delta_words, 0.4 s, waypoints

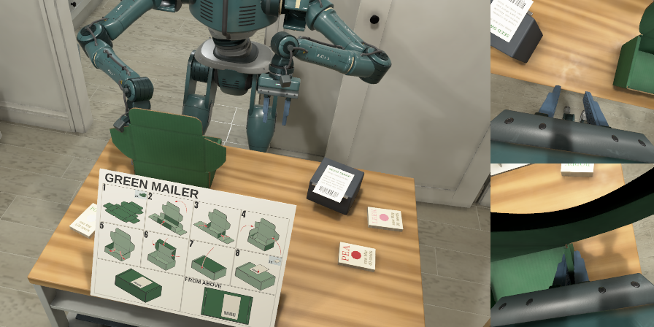R -249 975 990, -5 95 -32, -98 1 18, 8. L 131 875 1077, -5 94 -35, -98 2 18, 44. Base. Camera 1895, 4 70 71, 100 -5 0

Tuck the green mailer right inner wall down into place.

R down 7 near 1 tipaway 0 close 2 L right 9 away 3 tipaway 0 B500500500
